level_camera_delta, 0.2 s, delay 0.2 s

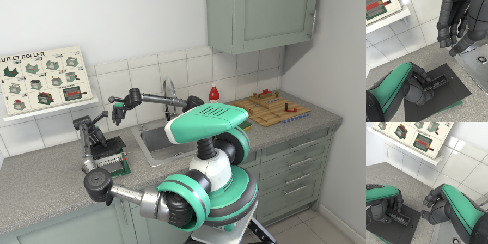R -383 619 1217, -35 94 -3, -51 -17 84, 14, tips 15 33 124, 21 61 125, 4 62 125, -12 62 122, -27 64 109. L -447 700 1157, 29 95 13, 44 -1 -90, 20, tips 14 -27 125, 21 -62 125, 3 -62 126, -13 -62 122, -28 -60 109. Base. Camera 1805, -3 47 88, 100 7 0

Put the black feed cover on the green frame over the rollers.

R500499500500500500501t500500500i500500500m500501500r500500500l500500500 L490514518501505501485t499473491i499515495m501507497r500502500l501503499 B500500500
